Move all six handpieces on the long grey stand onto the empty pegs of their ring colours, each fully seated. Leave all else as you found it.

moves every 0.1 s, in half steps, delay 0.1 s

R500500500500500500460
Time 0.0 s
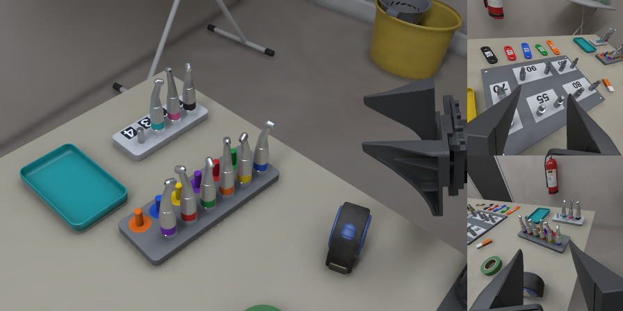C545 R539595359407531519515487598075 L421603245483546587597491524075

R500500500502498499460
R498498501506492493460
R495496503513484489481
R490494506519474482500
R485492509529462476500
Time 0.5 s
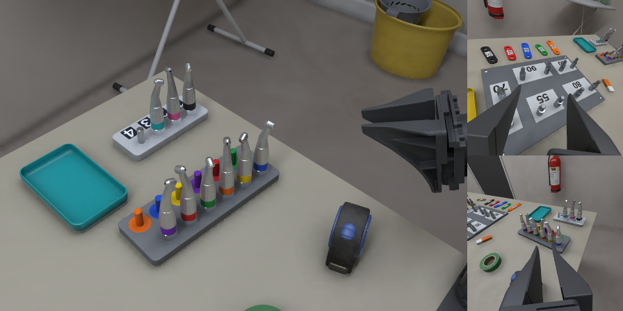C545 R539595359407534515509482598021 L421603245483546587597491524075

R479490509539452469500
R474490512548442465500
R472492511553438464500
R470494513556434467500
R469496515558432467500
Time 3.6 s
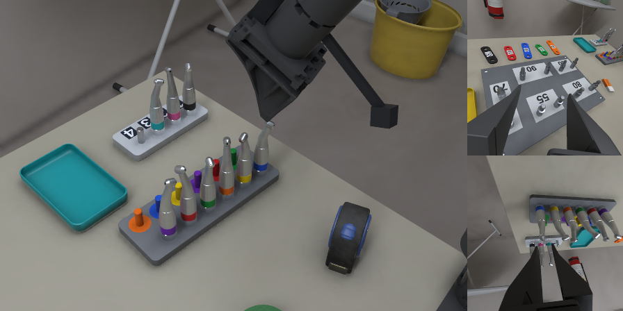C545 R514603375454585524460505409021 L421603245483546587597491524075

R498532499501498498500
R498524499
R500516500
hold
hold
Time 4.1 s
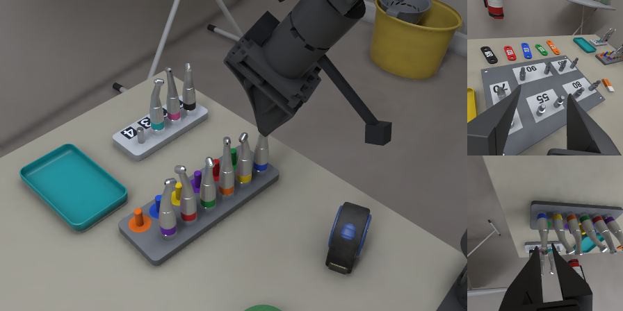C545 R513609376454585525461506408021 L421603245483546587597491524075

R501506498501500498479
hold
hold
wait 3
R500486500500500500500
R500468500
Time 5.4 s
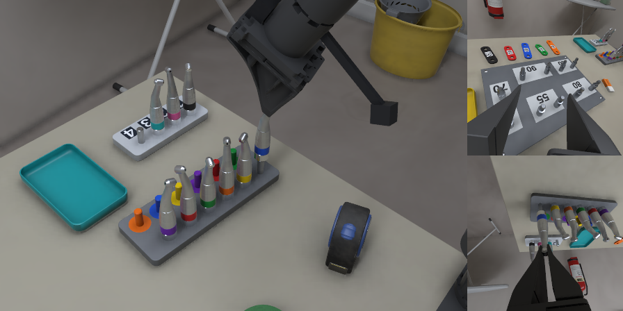C545 R513601376454585525461506408008 L421603245483546587597491524075

R426486514
R415490478
R403492438501500502500
R398494408
R398496399499500502500
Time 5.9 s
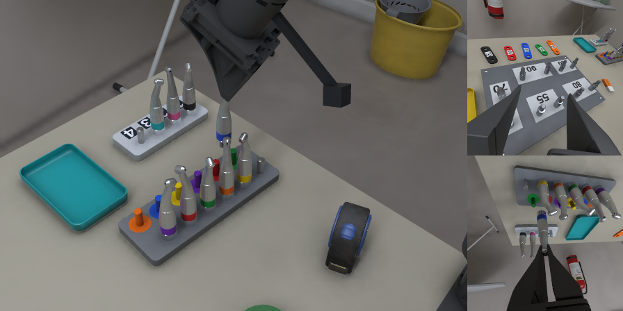C545 R498598375454585525461505408008 L421603245483546587597491524075

R410496411
R425500429
R454510453
R475520475
R487516493
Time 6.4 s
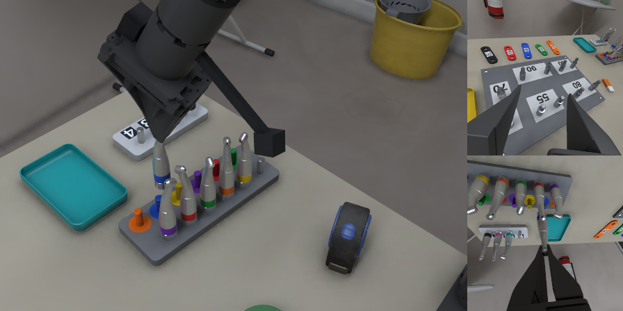C545 R481599358454585524461505408008 L421603245483546587597491524075

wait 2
R498502501502500501500
R498502501
hold
R498500506501500502500
R501500511
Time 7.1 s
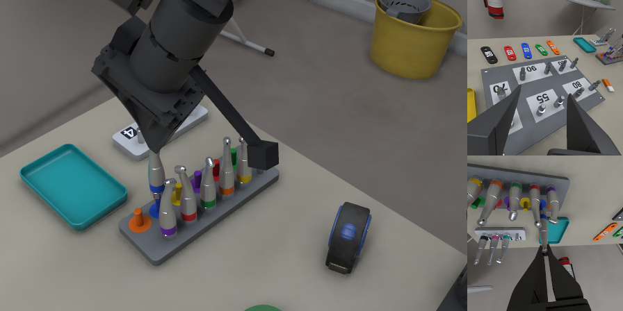C545 R480601357454585524461505408008 L421603245483546587597491524075

R500502508503500505500
R500502506
R499504504
R498506506501500502500
R497506505
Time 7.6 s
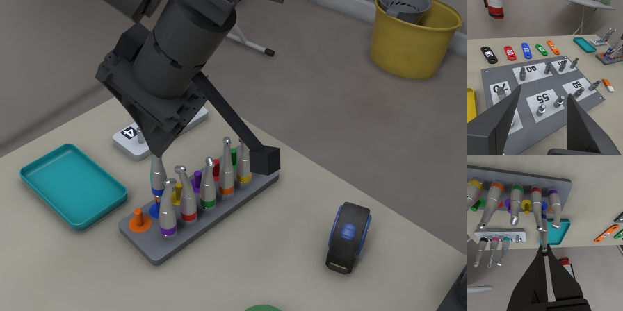C545 R481603357453585525461505408008 L421603245483546587597491524075

R499508504
R501512504
R500498500500500500500
R499492502
hold
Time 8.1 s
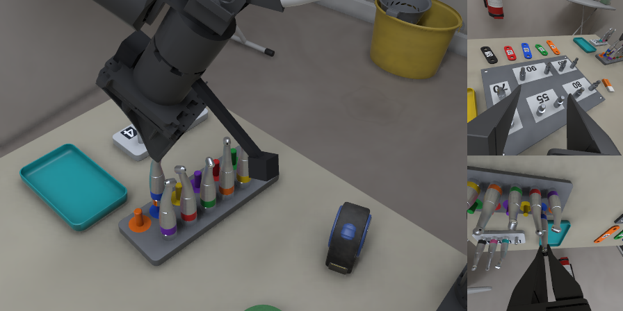C545 R481605357453585524462505408008 L421603245483546587597491524075

R499496504
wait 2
R501510504
R501524504
R501534502
R501532502
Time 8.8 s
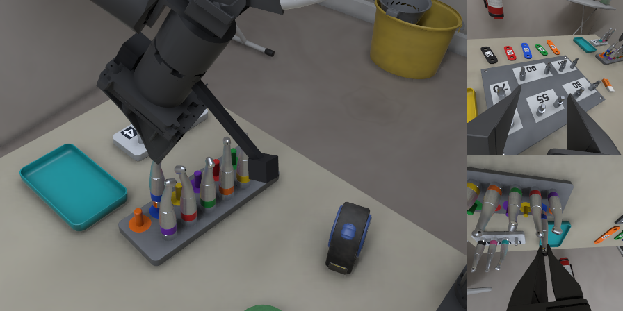C545 R481606357453585524462505408008 L421603245483546587597491524075

hold
R501512502
hold
hold
R501504504501500498510
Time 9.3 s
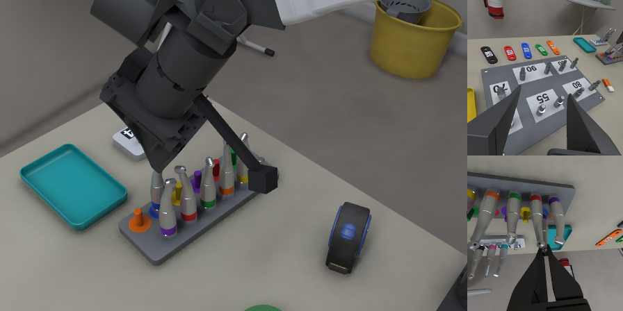C545 R481609357452585524462504408008 L421603245483546587597491524075

hold
hold
hold
R499496502
R499474502502500501500
R503450505501500502505
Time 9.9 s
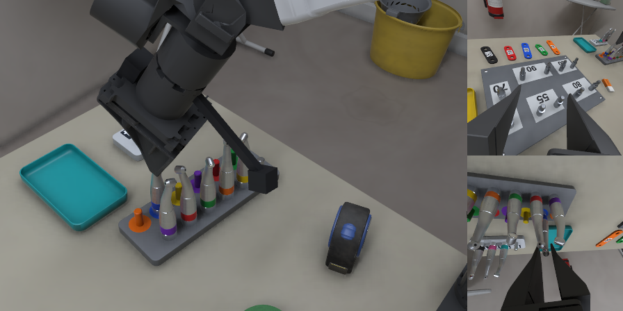C545 R481609357453585524462505408018 L421603245483546587597491524075

R518446511504496501500
R541456517507490498500
R570472533514482493500
R593484547520474493500
R604494552520472493500
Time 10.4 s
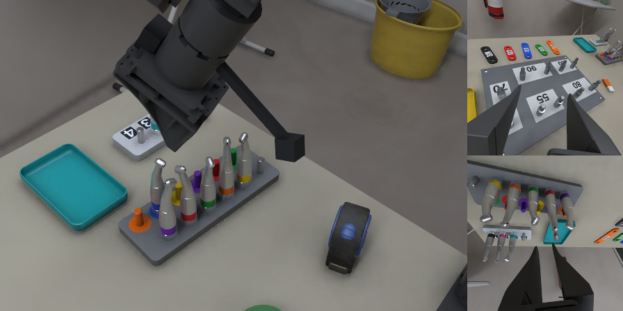C545 R488601361452584526468511406023 L421603245483546587597491524075

R600502546518474492500
R572512533512482495500
R545520518507490496500
R520518509
hold
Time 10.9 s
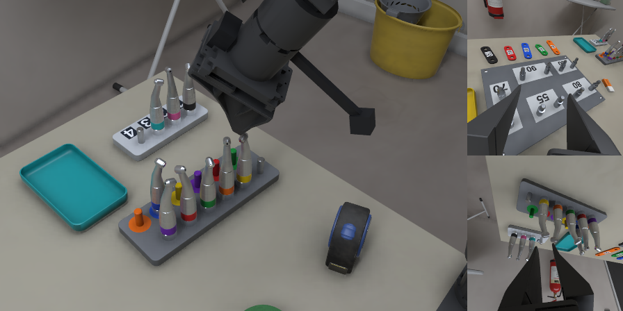C545 R505602369453584528482522404023 L421603245483546587597491524075

hold
hold
R501506498499498502500
R499514498499496502500
R499526498
R498532499500498500500
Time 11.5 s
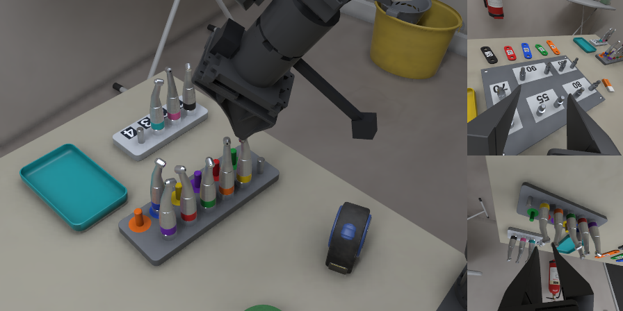C545 R505604369453584527483522404023 L421603245483546587597491524075

R500528500
R500520500
R500512500
hold
hold
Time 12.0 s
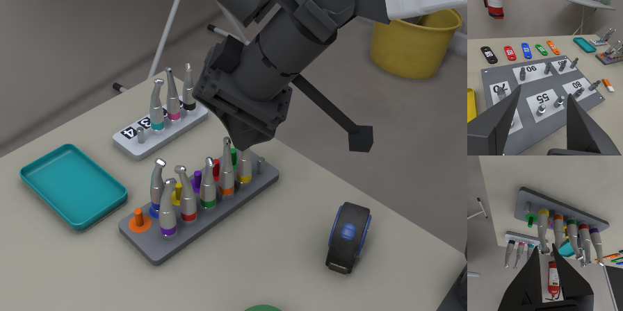C545 R505609369452584527484522404023 L421603245483546587597491524075

R500506500498500499477
hold
hold
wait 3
R500488500500500500500
R498470499
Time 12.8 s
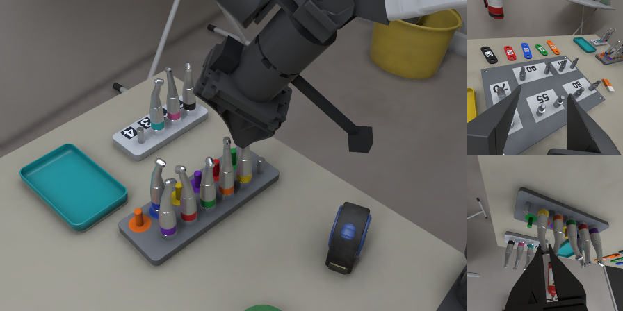C545 R505609369452584527484522404012 L421603245483546587597491524075

R499446502501500502500
R499430504
R490438516499502502500
R475454531500506500500
R454474534501512502500
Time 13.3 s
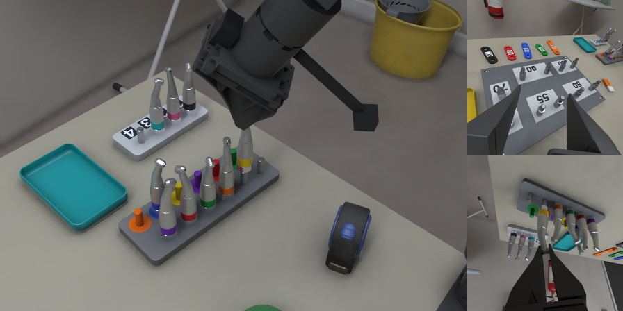C545 R505600370452584527484522404012 L421603245483546587597491524075

R435486520501516502500
R427492487501522502500
R420494450501524502500
R424496433499520504500
R434500437499516504500
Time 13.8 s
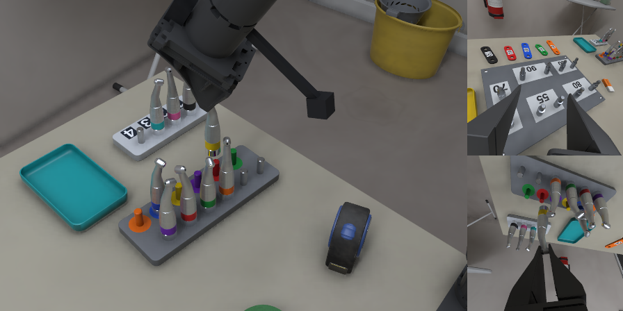C545 R492597370456584533472522407012 L421603245483546587597491524075

R456512462
R476524479501506502500
R487518493
hold
R495504503502502501500
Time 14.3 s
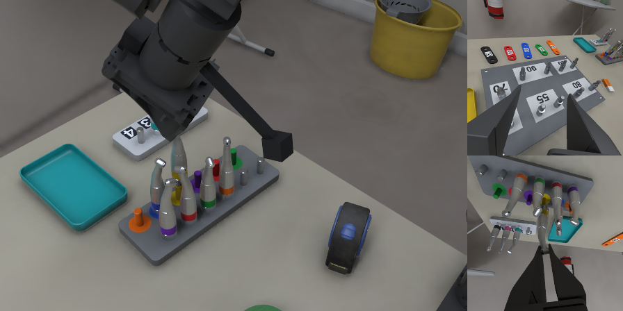C545 R484600362457583535465521409012 L421603245483546587597491524075

hold
hold
R499504504500500500500
R498508506
R498512506
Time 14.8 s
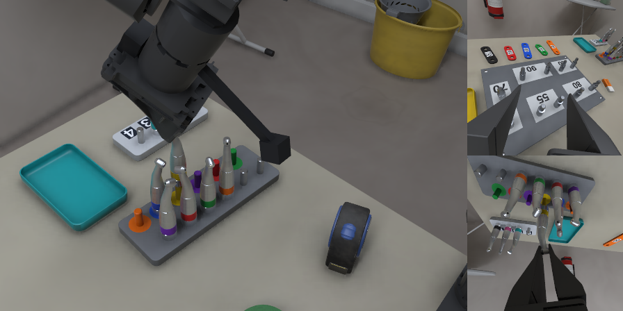C545 R484601362458583536464521409012 L421603245483546587597491524075

R498514506
R499516504500500500500
R498516501
R497516503
R501518504
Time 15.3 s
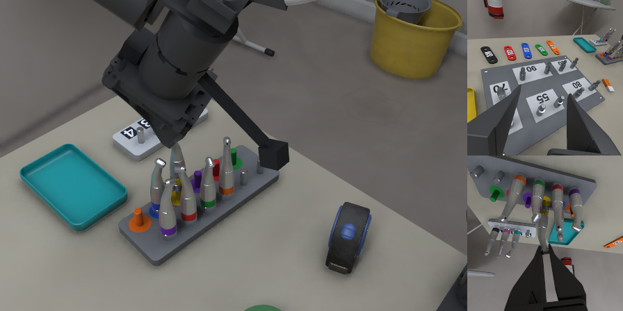C545 R484603362458583535465521409012 L421603245483546587597491524075

R499516502
R499516502
R499516502
R499516502
R499516502
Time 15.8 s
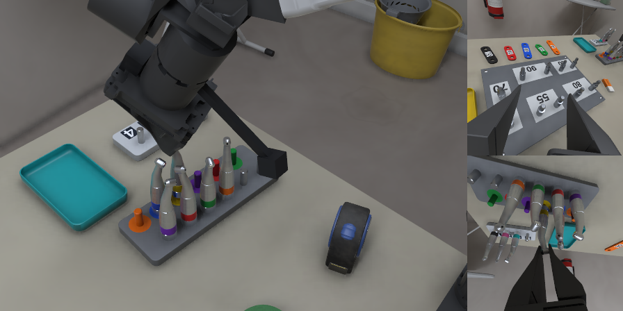C545 R484607362458583535465521409012 L421603245483546587597491524075

R499516502
R499516502
hold
hold
R500500500
R500500500
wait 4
R501502502500500500510
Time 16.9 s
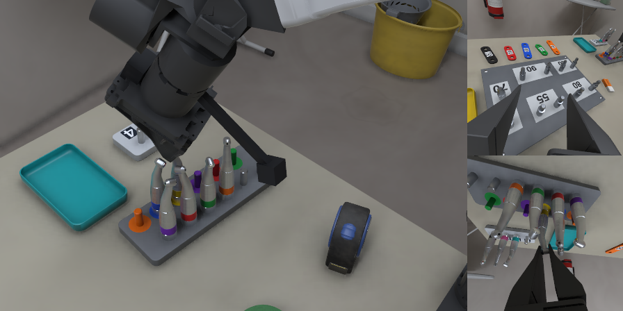C545 R484609362458583535465521409012 L421603245483546587597491524075

R501502502500500500507
R499502502
hold
R499492502
R498472501501500502500
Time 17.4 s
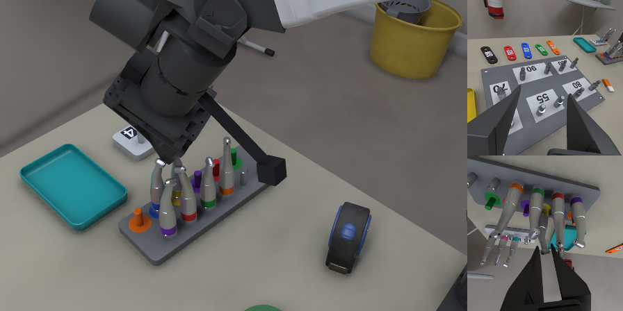C545 R484609363458583535465521409019 L421603245483546587597491524075

R501458502499498504504
R513458505493500504500
R533468507483498508500
R556480515472498513500 L500500500
R571490520467498516500
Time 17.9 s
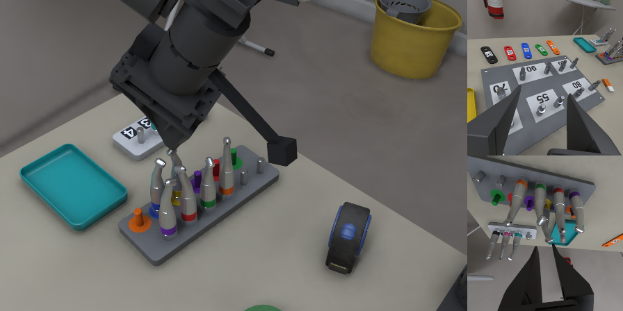C545 R487603364455584530465514408023 L421603245483546587597491524075

R576500518465498516500
R563508512470498513500
R542516507
R523518506490500506500
hold
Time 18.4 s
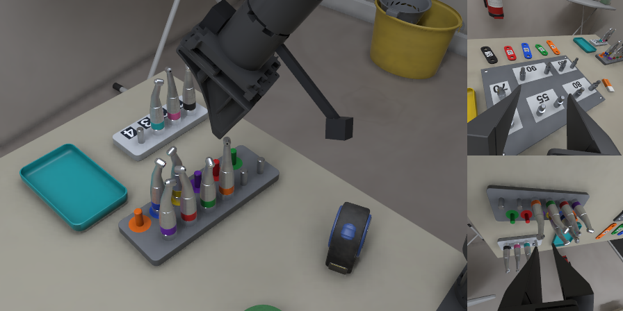C545 R499603367447584513465492407023 L421603245483546587597491524075

hold
R500500500
hold
R500502500
R499506496498498501500
R499514496
R497522495498498499500
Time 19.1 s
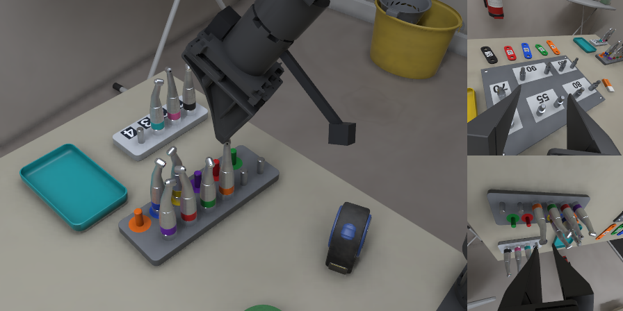C545 R500605367446583511465490407023 L421603245483546587597491524075

R498528499
R499524502
R500518500
hold
hold
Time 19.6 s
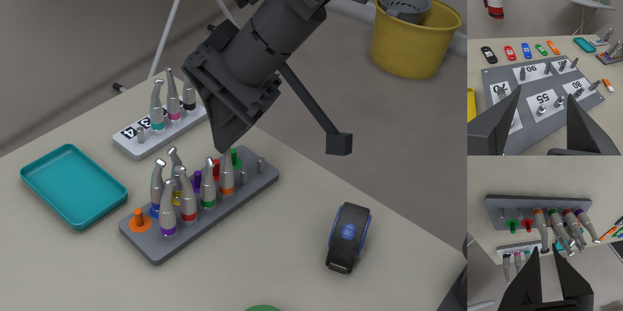C545 R500609367446584511466490407023 L421603245483546587597491524075

R500506500
R500506500500500500477
hold
hold
hold
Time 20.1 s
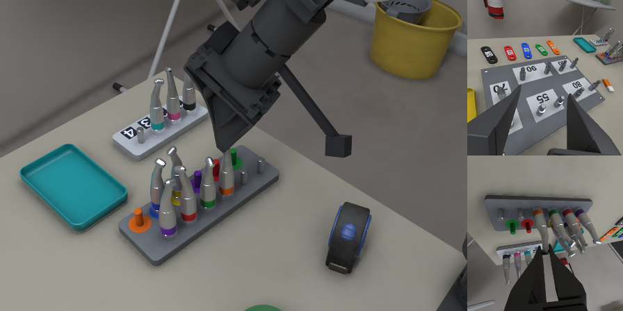C545 R500609367446583511465490407012 L421603245483546587597491524075

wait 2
R500476500
R500444500
R498404499
R498378499
R489372495
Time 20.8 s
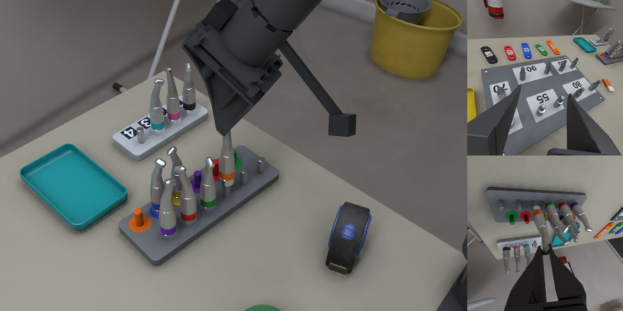C545 R499600367446584510465490407012 L421603245483546587597491524075

R472380487502502501500
R442414470
R414450457
R394480448499500502500
R389498449
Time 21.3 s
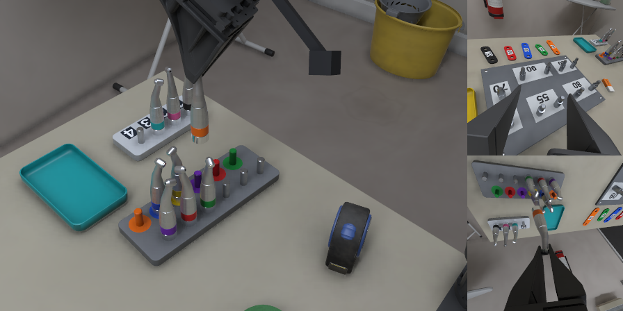C545 R489581362447584511465490407012 L421603245483546587597491524075

R406524457
R428550467
R454574478501500504500
R474586489500500506500
R489582495
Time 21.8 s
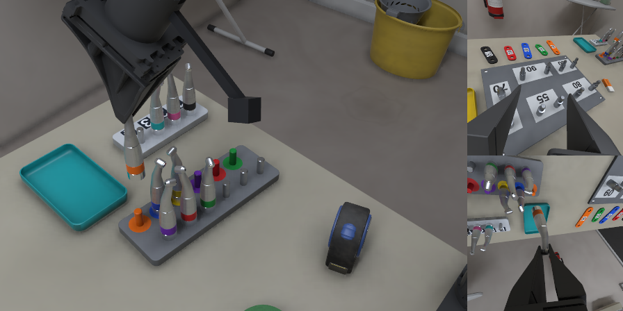C545 R473590354446583511465490407012 L421603245483546587597491524075

R497562495
R499530498
R498508499
hold
hold
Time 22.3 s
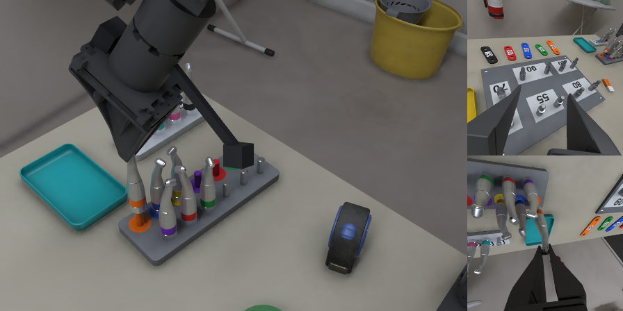C545 R473602354446583511465489407012 L421603245483546587597491524075

hold
R497492497498500506500
R495494495
R495498495
R496502499
R495504497
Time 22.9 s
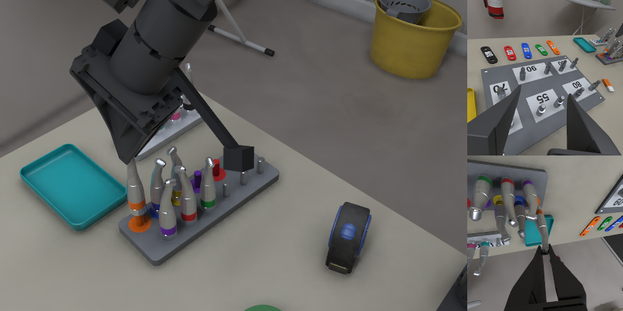C545 R473602354445583510465489407012 L421603245483546587597491524075

R497506497
R499506498
R497510497
R497510497
R497510497
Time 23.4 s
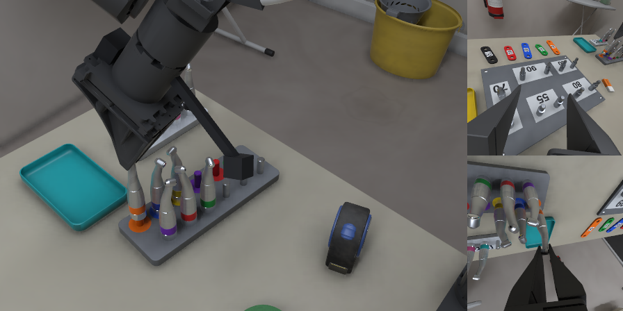C545 R473605354445583511465489407012 L421603245483546587597491524075

R497512495498498501500
R497512497
R495512495
R497514497498500499500
R497516497
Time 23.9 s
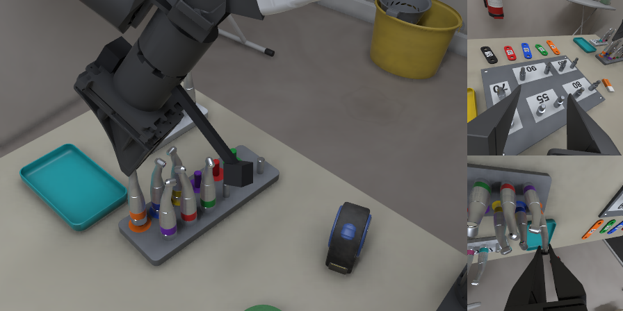C545 R473608354445583511465489407012 L421603245483546587597491524075

R497514497
hold
hold
hold
R499504498498500501510
hold
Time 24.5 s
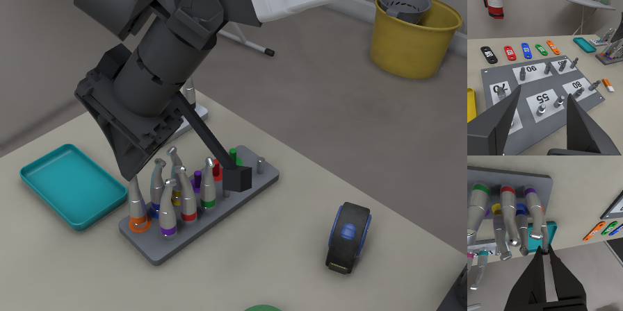C545 R472609354445583511465489407012 L421603245483546587597491524075

hold
hold
R497494497
R496468499499500502500
R499446502501500502500
R514442504508500500500
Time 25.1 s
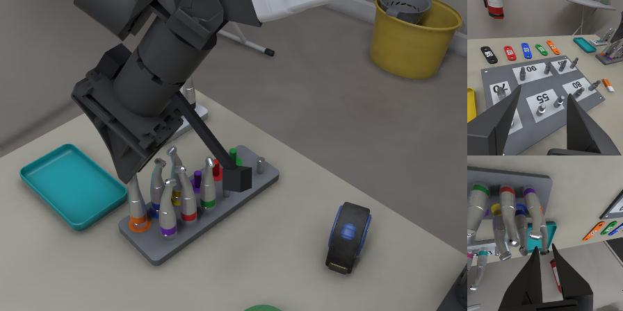C545 R472608354445583510465489407022 L421603245483546587597491524075

R539454510516502496500
R573476513524504488500
R597492515529506483500
R608502515530508481500
R595506514525506484500
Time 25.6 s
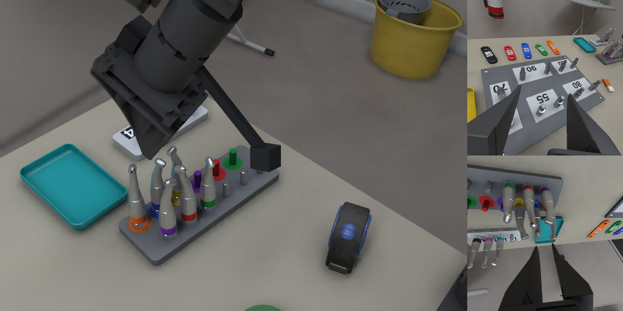C545 R482601356450584521463502407022 L421603245483546587597491524075

R565510511517504490500
R536514505510502494500
R516512502
hold
hold
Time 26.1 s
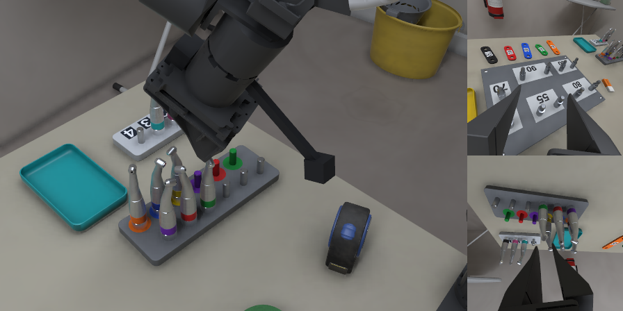C545 R495603358458584533460516409022 L421603245483546587597491524075

hold
R501512502502500501500
R501524504501502498500
R501530502
R499528502
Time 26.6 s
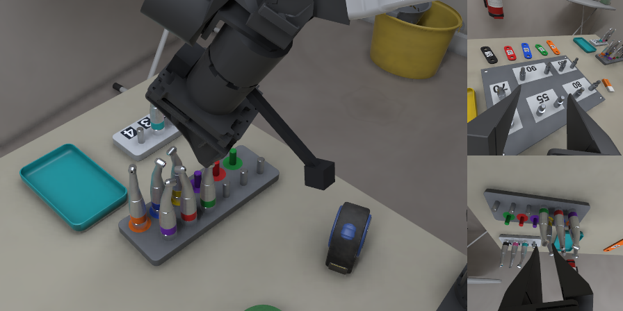C545 R495606358458585533460516410022 L421603245483546587597491524075

R499526502
R500522500
hold
hold
hold
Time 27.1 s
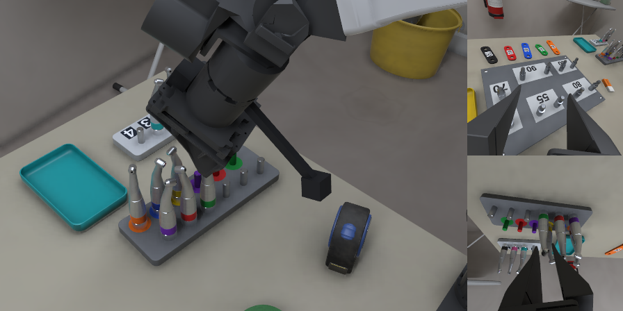C545 R495609358458585533460516410022 L421603245483546587597491524075

R501506502501500498478
hold
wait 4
R499486502502500501500
R498466501501500502500
R499440504
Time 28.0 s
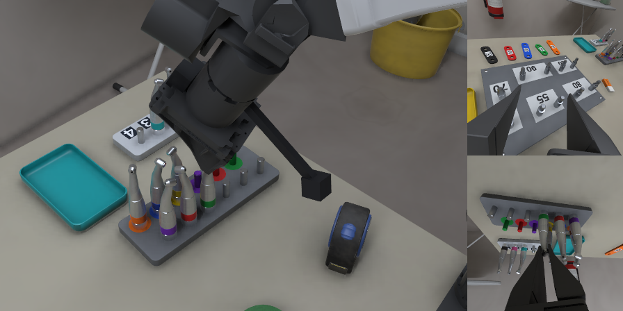C545 R495609358458585533460516410011 L421603245483546587597491524075

R499424504
R504430516
R512448534501498504500
R524472568
R534490593
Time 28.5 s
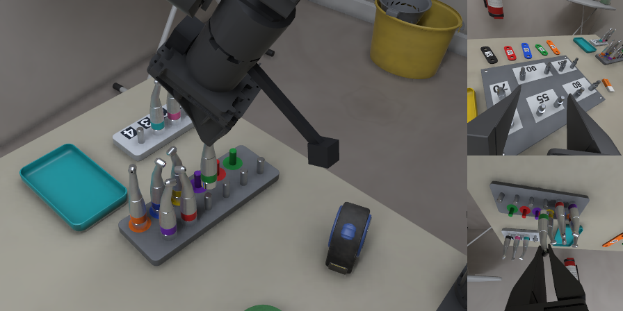C545 R496598360458585533461516409011 L421603245483546587597491524075

R534502602502500501500
R528510590
R517518560500500500500
R508524531
R503520513
